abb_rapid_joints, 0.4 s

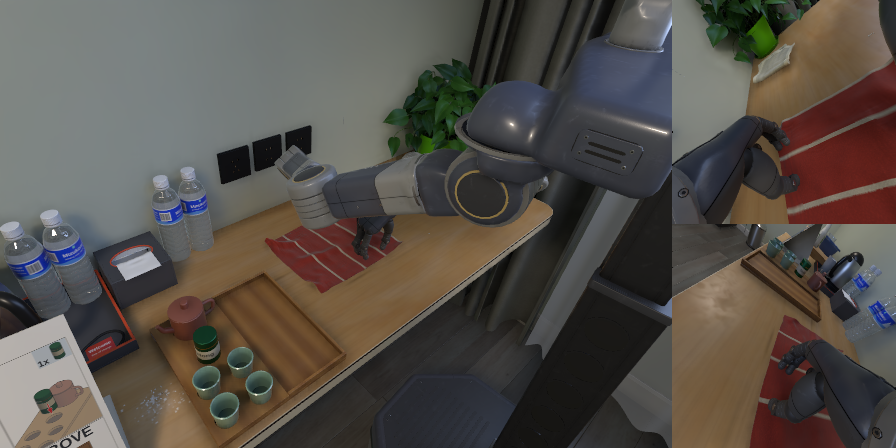R joints 41 32 -89 92 50 -60 -31, 391 17 775, 0 0 -100, 24 97 0, 45, tips 15 17 125, 24 77 125, 6 77 125, -10 40 66, -22 39 59. L joints 8 64 -86 34 109 -53 -72, 587 0 773, -1 0 -100, -13 99 0, 45, tips 15 -17 124, 24 -77 126, 6 -77 125, -10 -40 66, -21 -39 59. Torso joints 587. Base. Camera -76 690 1472, 53 -59 -61, -72 -69 4
T_ROB_R: MoveAbsJ [41.0,32.2,-89.0,92.3,50.2,-59.7,-31.3], vmax, fine, tool0;
T_ROB_R: g_MoveTo 45.3;
T_ROB_R: Set_thumb [14.8,16.8,124.6];
T_ROB_R: Set_index [24.2,77.2,125.4];
T_ROB_R: Set_middle [6.1,77.1,125.0];
T_ROB_R: Set_ring [-10.1,40.0,66.0];
T_ROB_R: Set_little [-21.6,38.8,59.3];
T_ROB_L: MoveAbsJ [8.1,64.1,-86.4,34.4,109.3,-53.5,-72.0], vmax, fine, tool0;
T_ROB_L: g_MoveTo 45.0;
T_ROB_L: Set_thumb [15.2,-16.9,124.5];
T_ROB_L: Set_index [23.7,-76.9,125.6];
T_ROB_L: Set_middle [6.4,-76.9,125.2];
T_ROB_L: Set_ring [-10.3,-40.5,65.7];
T_ROB_L: Set_little [-21.2,-39.1,59.3];
Set_torso [586.7];
Set_base [0.0,0.0,0.0];

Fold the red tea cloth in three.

T_ROB_R: MoveAbsJ [41.3,32.0,-90.0,90.7,50.4,-58.0,-32.2], vmax, fine, tool0;
T_ROB_R: g_MoveTo 45.1;
T_ROB_R: Set_thumb [14.9,17.1,124.6];
T_ROB_R: Set_index [23.1,77.2,125.4];
T_ROB_R: Set_middle [6.0,77.3,124.9];
T_ROB_R: Set_ring [-10.2,40.0,65.6];
T_ROB_R: Set_little [-20.9,39.0,59.2];
T_ROB_L: MoveAbsJ [7.0,63.2,-85.7,32.2,109.6,-53.1,-73.9], vmax, fine, tool0;
T_ROB_L: g_MoveTo 45.3;
T_ROB_L: Set_thumb [15.2,-16.4,125.0];
T_ROB_L: Set_index [23.7,-76.9,126.1];
T_ROB_L: Set_middle [6.4,-77.4,125.1];
T_ROB_L: Set_ring [-10.4,-40.1,66.0];
T_ROB_L: Set_little [-20.8,-39.1,59.4];
Set_base [0.0,0.1,0.0];
